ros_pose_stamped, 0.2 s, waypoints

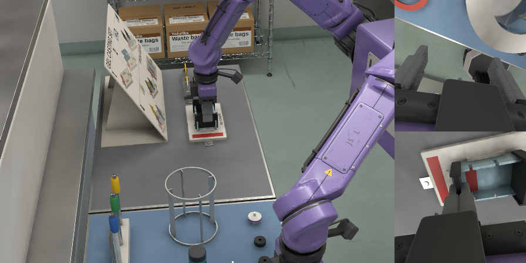R 404 -459 55, 0 0 -100, -22 -98 0, 5. L 521 388 226, 0 0 -100, 0 -100 0, 94. Base. Camera 851 1001 1046, -23 -79 -56, -95 30 -4
right_pose: {position: {x: 0.4037, y: -0.4595, z: 0.0548}, orientation: {x: 0.994, y: -0.111, z: 0.001, w: 0.002}}
right_gripper: {position: 0.0050}
left_pose: {position: {x: 0.5209, y: 0.3879, z: 0.2255}, orientation: {x: 1.000, y: 0.000, z: 0.000, w: 0.000}}
left_gripper: {position: 0.0940}
base: {forward: 0.0000, left: 0.0000, turn_left: 0.000}

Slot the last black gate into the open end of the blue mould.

right_pose: {position: {x: 0.4040, y: -0.4595, z: 0.0538}, orientation: {x: 0.994, y: -0.111, z: 0.001, w: 0.001}}
right_gripper: {position: 0.0180}
left_pose: {position: {x: 0.5214, y: 0.3875, z: 0.2257}, orientation: {x: 1.000, y: 0.000, z: 0.000, w: 0.000}}
base: {forward: 0.0002, left: 0.0000, turn_left: 0.000}
